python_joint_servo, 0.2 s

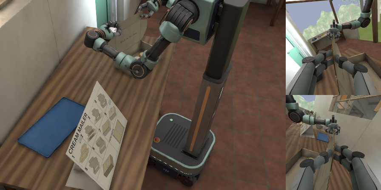R joints 4 22 104 102 -77 -7, 473 -113 1072, 18 98 -12, 90 -11 43, 0, tips 0 -9 145, 12 7 147, -12 3 146. L joints 19 14 87 97 -96 -11, 499 94 1073, -6 -99 -13, -90 11 -43, 0, tips 0 9 144, 12 -7 146, -12 -3 145. Torso joints 782. Base. Camera -346 1292 1944, 34 -63 -70, -85 -52 5
right.servo_j([0.067, 0.389, 1.814, 1.777, -1.347, -0.118])
right.gripper.move(0.000)
right.move_thumb(0.000, -0.009, 0.145)
right.move_index(0.012, 0.007, 0.147)
right.move_middle(-0.012, 0.003, 0.146)
left.servo_j([0.332, 0.240, 1.511, 1.702, -1.677, -0.186])
left.gripper.move(0.000)
left.move_thumb(0.000, 0.009, 0.144)
left.move_index(0.012, -0.007, 0.146)
left.move_middle(-0.012, -0.003, 0.145)
torso.move(0.782)
base.move(0.000, 0.000, 0.000)

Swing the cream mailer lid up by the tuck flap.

right.servo_j([-0.009, 0.408, 1.871, 1.794, -1.283, -0.410])
right.move_thumb(0.000, 0.016, 0.130)
right.move_index(0.012, -0.013, 0.136)
right.move_middle(-0.012, -0.013, 0.137)
left.servo_j([0.261, 0.264, 1.573, 1.739, -1.632, -0.468])
left.move_thumb(0.000, -0.013, 0.131)
left.move_index(0.012, 0.013, 0.135)
left.move_middle(-0.012, 0.012, 0.136)
